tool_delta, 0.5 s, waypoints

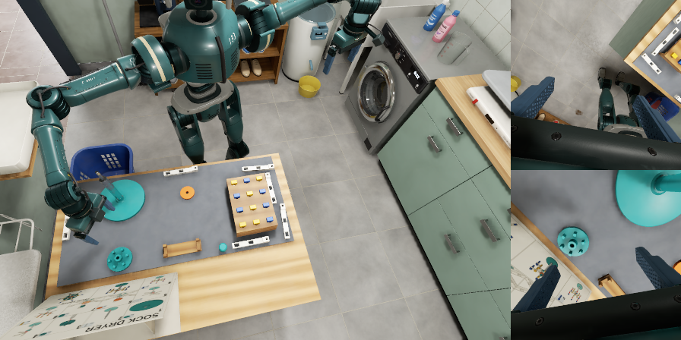R -429 885 272, 8 100 -5, 18 4 98, 106. L 331 608 766, 0 100 0, -81 0 -59, 110. Base. Camera 1070, 6 87 49, 100 -7 0

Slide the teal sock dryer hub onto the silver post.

R483432632497510515500 B500500500
